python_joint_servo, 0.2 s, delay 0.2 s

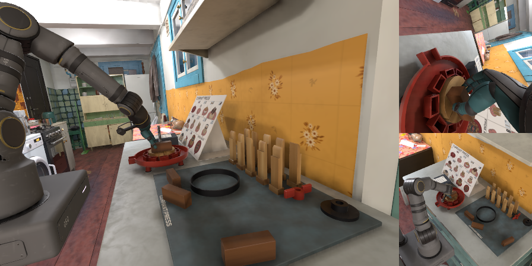R joints -82 24 -52 123 -83 -33 38, 402 295 89, 41 0 -91, 1 100 1, 36, tips 13 15 105, 18 63 105, 4 64 106. Torso joints 561. Base. Camera 353 -484 282, 29 93 -20, 95 -31 -8
arm.servo_j([-1.436, 0.417, -0.915, 2.148, -1.455, -0.583, 0.668])
arm.gripper.move(0.036)
arm.move_thumb(0.013, 0.015, 0.105)
arm.move_index(0.018, 0.063, 0.105)
arm.move_middle(0.004, 0.064, 0.106)
torso.move(0.561)
base.move(0.000, 0.000, 0.000)

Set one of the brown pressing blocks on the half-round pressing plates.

arm.servo_j([-1.517, 0.264, -0.978, 2.192, -1.644, -0.509, 0.794])
arm.move_thumb(0.013, 0.014, 0.105)
